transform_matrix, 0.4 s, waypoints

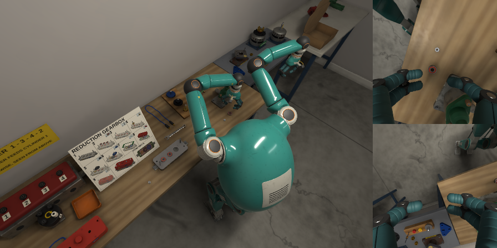R 360 -499 257, 0 0 -100, 0 100 0, 42, tips 0 -30 130, 12 29 131, -12 29 131. L 379 -110 113, -1 0 -100, 79 61 0, 42, tips 0 30 129, 12 -29 131, -12 -29 131. Base. Camera -327 580 1195, 52 -27 -81, -44 -90 2
right matrix: -1.000 0.000 0.000 0.360 0.000 1.000 0.000 -0.499 0.000 0.000 -1.000 0.257; gripper: 0.042; thumb: 0.000 -0.030 0.130; index: 0.012 0.029 0.131; middle: -0.012 0.029 0.131
left matrix: -0.613 0.790 -0.005 0.379 0.790 0.613 0.003 -0.110 0.006 -0.003 -1.000 0.113; gripper: 0.042; thumb: 0.000 0.030 0.129; index: 0.012 -0.029 0.131; middle: -0.012 -0.029 0.131
base: 0.000 0.000 0.000

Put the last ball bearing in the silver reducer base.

left matrix: -0.855 0.519 -0.001 0.387 0.519 0.855 -0.001 -0.134 0.000 -0.001 -1.000 0.055; middle: -0.012 -0.029 0.130
